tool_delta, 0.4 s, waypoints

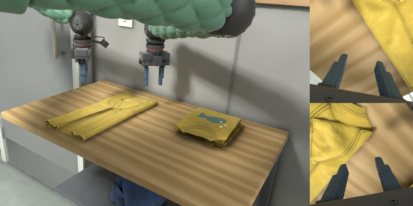R 11 350 1095, 0 100 0, 95 0 32, 48. L -263 345 1105, 0 100 0, 11 0 -99, 48. Base. Camera 1283, 2 37 93, 100 -5 0

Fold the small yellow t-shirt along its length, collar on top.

R510523508500500448500 L583416505500500555500 B500500500
